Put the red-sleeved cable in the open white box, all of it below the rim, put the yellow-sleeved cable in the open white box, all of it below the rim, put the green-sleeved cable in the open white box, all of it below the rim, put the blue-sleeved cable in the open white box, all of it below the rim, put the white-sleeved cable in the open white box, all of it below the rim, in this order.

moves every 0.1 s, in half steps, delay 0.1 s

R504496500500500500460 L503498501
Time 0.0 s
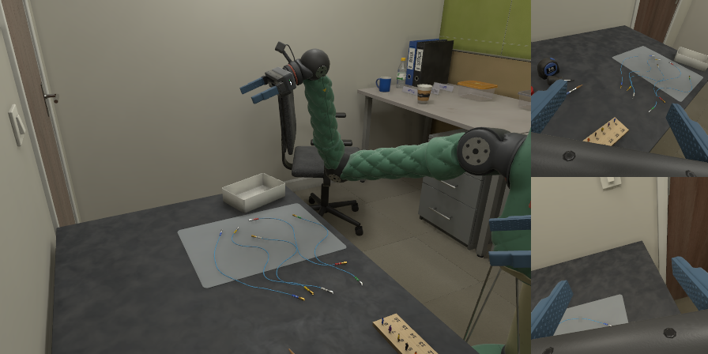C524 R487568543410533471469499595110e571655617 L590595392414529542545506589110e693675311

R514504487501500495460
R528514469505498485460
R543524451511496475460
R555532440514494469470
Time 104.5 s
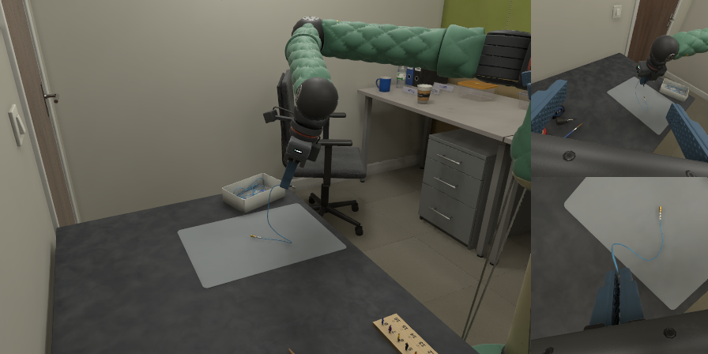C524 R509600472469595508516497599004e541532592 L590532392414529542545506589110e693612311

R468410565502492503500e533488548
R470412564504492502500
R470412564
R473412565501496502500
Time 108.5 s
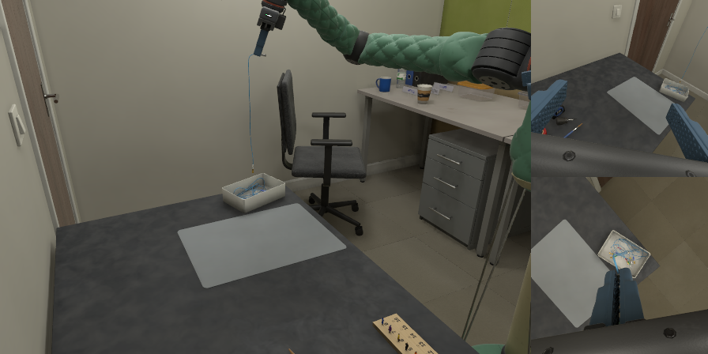C524 R495543559466594507508495600004e587549640 L590532392414529542545506589110e693612311

hold
hold
hold
hold
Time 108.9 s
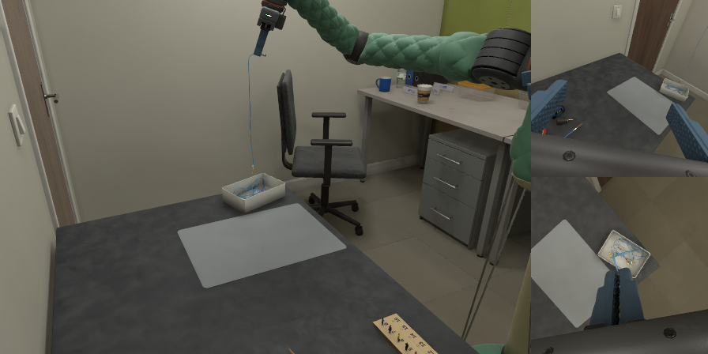C524 R495543559466594507508495600004e587549640 L590532392414529542545506589110e693612311

hold
hold
hold
hold
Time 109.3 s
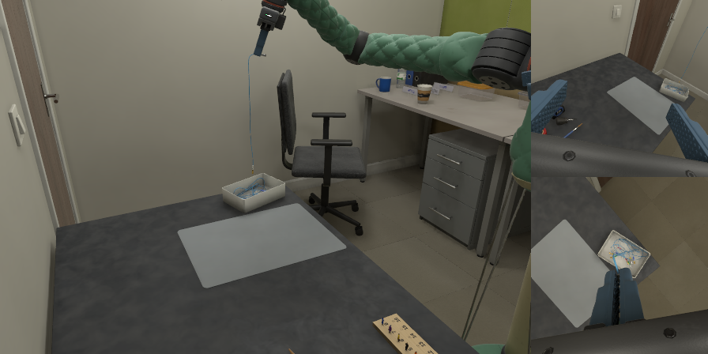C524 R495543559466594507508495600004e587549640 L590532392414529542545506589110e693612311

hold
hold
hold
hold
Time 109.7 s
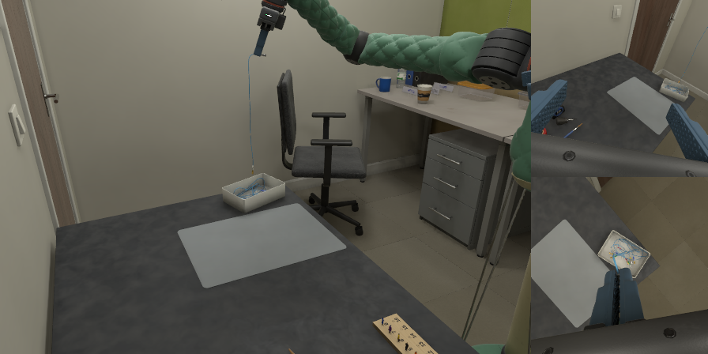C524 R495543559466594507508495600004e587549640 L590532392414529542545506589110e693612311

R501508497
R499520494e495504496
R496534489e492504493
R494540485499500498500
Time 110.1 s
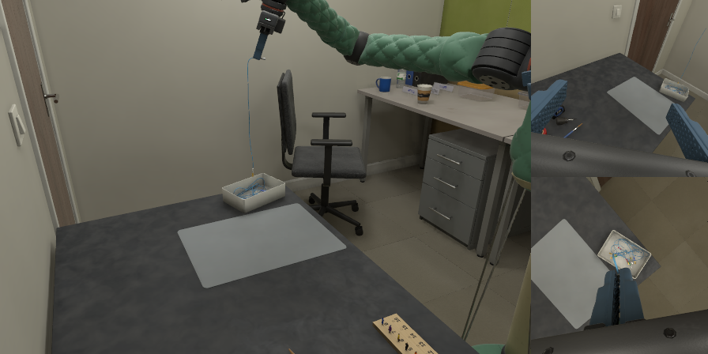C524 R494547558466594507508495600004e587550640 L590532392414529542545506589110e693612311

R492544482
R489538481
R489532481
R491524484
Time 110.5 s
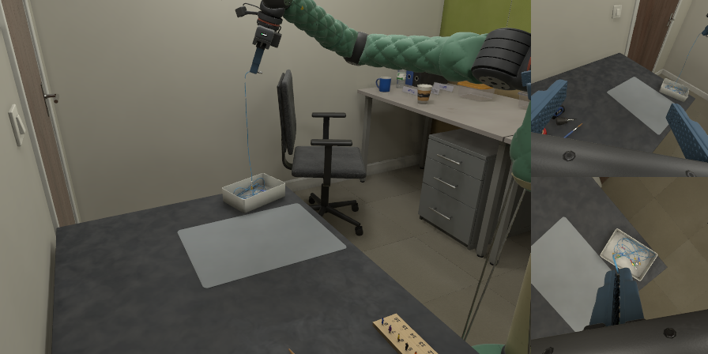C524 R492556554467594507508495600004e587550640 L590532392414529542545506589110e693612311

R497520495500500500500
R505520504
R516518519
R526516529
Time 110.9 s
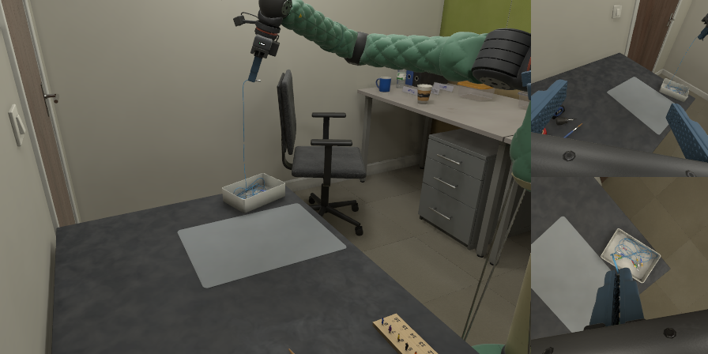C524 R492561555467594507508495600004e588551641 L590532392414529542545506589110e693612311

R536516542
R544516548e544536520
R548514555
R551514556499500498500
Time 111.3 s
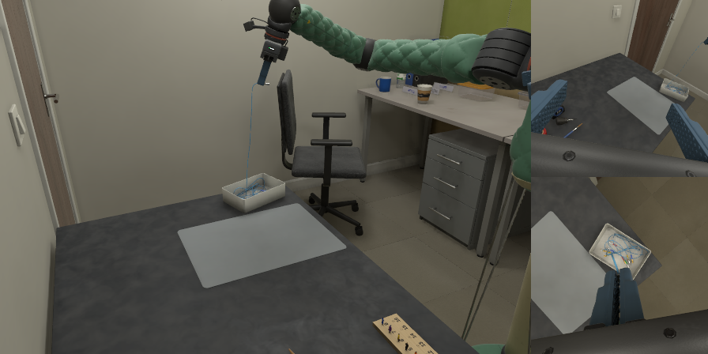C524 R500565565467594507508496600004e600559646 L590532392414529542545506589110e694612311

R546518552
R538520545e546530515
R525526534
R512532521
